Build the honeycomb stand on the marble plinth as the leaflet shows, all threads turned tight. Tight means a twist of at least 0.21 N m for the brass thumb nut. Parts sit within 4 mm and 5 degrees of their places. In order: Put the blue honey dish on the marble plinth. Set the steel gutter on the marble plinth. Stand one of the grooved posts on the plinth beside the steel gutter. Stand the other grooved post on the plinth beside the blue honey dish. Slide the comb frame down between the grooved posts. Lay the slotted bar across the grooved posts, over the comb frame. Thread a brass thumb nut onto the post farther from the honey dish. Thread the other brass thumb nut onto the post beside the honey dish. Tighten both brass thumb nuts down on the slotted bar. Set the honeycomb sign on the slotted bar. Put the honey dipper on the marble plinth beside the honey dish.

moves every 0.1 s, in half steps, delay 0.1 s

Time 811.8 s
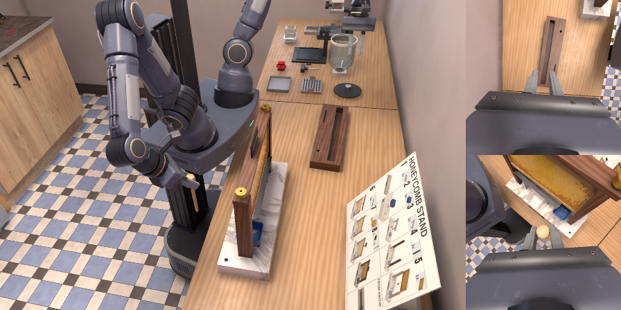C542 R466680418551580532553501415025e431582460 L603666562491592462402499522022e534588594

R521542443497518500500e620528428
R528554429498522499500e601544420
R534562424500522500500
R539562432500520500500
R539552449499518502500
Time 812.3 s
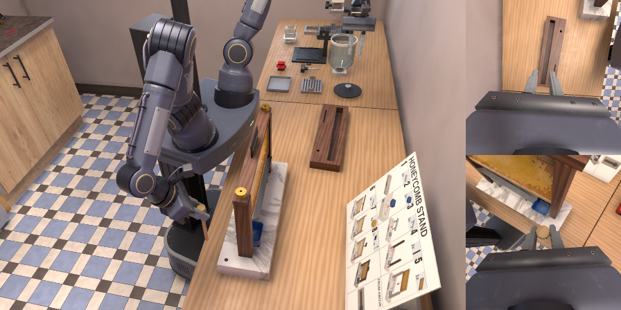C542 R474695399555581522536501407025e466593437 L603666562491592462402499522022e534588594

R540542472497512500500
R539532491498508499500
R532524503
R525516506
R517510504
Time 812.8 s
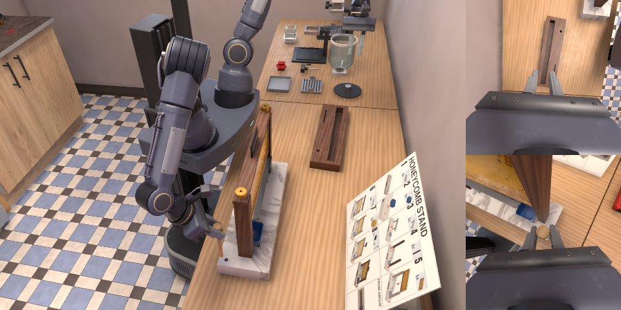C542 R483704396556581518530500405025e471597432 L603666562491592462402499522022e534588594

R507504505
hold
R499498502
hold
hold
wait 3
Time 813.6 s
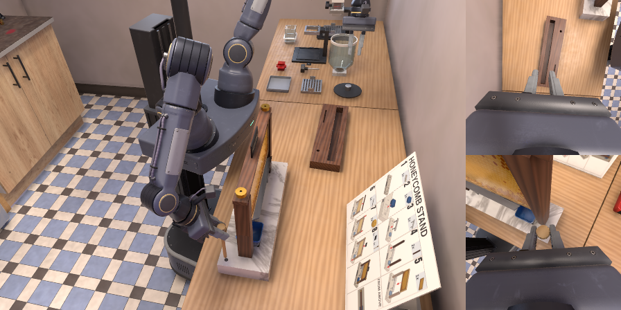C542 R484704396556581518530500405025e472598432 L603666562491592462402499522022e534588594

hold
R499500502
R500500503
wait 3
R499500502
R499502502
R499506502
R499510502
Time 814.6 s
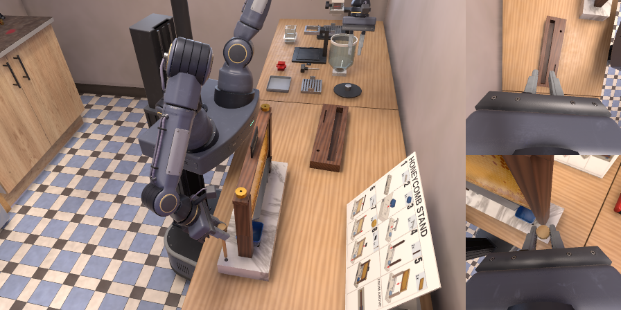C542 R485705397556581518530500405025e472598432 L603666562491592462402499522022e534588594

R499512502
R497512500
R497514500
R499514502
R499516502
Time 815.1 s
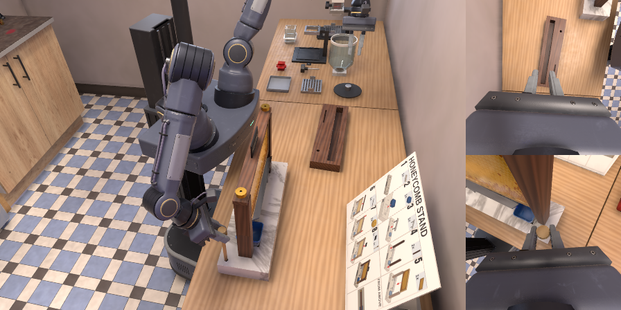C542 R485709396556581518530500405025e473600430 L603666562491592462402499522022e534588594

R499518502
R497520500
R497520500
R499518502
R499514502
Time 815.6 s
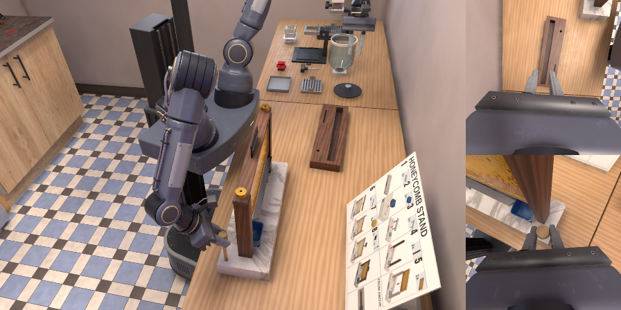C542 R485714396556581518530500405025e474604426 L603666562491592462402499522022e534588594

R499510502
R497508500
hold
R499500502
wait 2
R499500502500500500520
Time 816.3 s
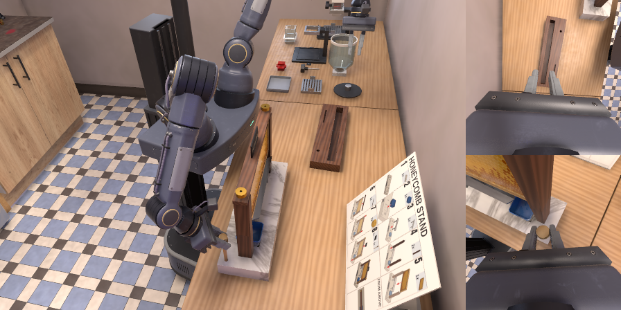C542 R485716396556581518530500405025e474605425 L603666562491592462402499522022e534588594

R499498502
hold
hold
hold
hold
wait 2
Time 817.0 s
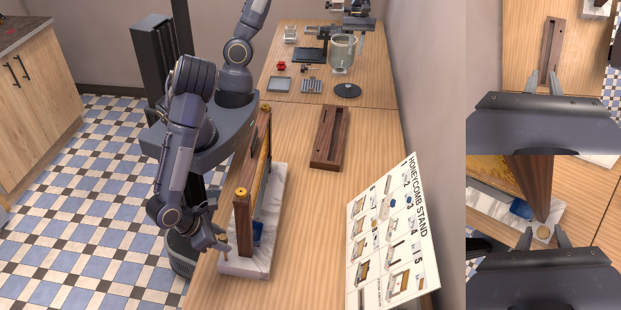C542 R485716397556581518530500405045e474605426 L603666562491592462402499522022e534588594

hold
hold
R497498500
R494492498e505500503
R488482496
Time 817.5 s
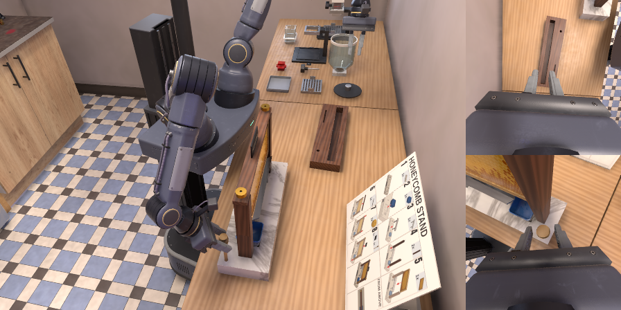C542 R485716397556581518530500405045e474605426 L603666562491592462402499522022e534588594

R479470495
R470458494
R463446491
R458434487
R454420485
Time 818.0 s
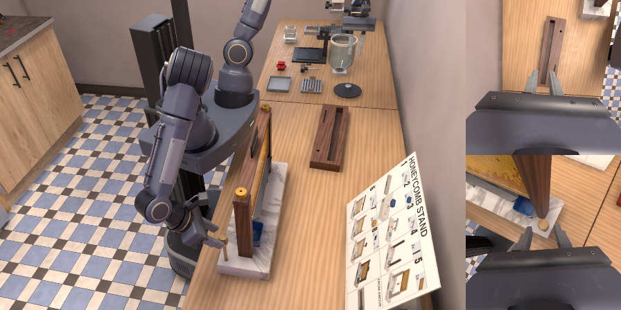C542 R479707395556581518530500405045e471601429 L603666562491592462402499522022e534588594

R452410485e467464533
R455412488e470468532
R461424489e474474526
R473446493
R482468497
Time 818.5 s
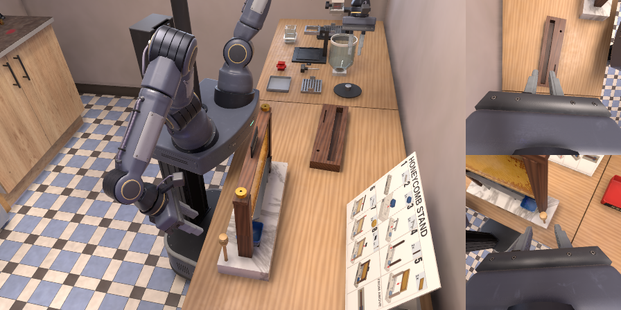C542 R468687391556581518530500405045e463592436 L603666562491592462402499522022e534588594

R491486499
R496494499
hold
hold
R499498502
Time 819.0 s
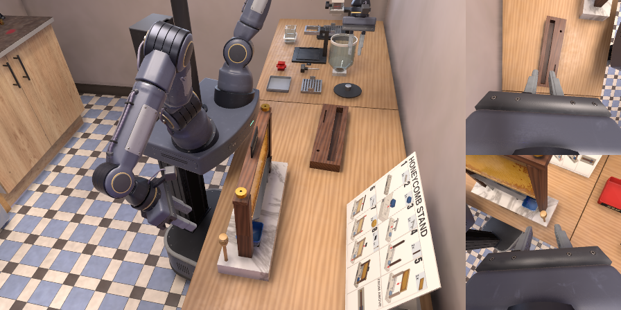C542 R466682390556581518530500405045e461591438 L603666562491592462402499522022e534588594

hold
hold
hold
hold
hold
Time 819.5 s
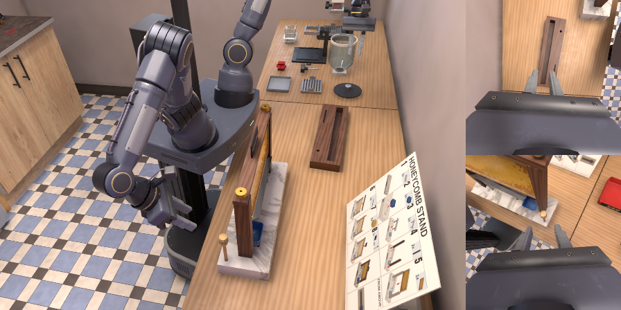C542 R466682390556581518530500405045e461591438 L603666562491592462402499522022e534588594

hold
hold
hold
hold
hold
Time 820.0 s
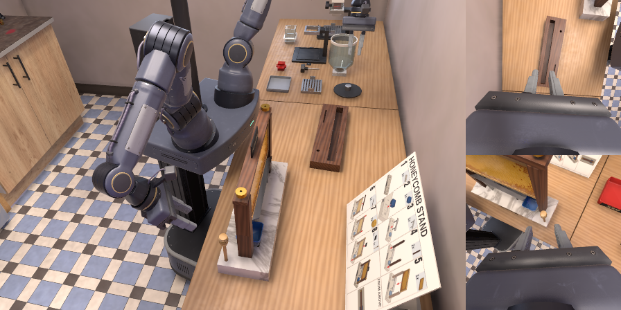C542 R466682390556581518530500405045e461591438 L603666562491592462402499522022e534588594

done
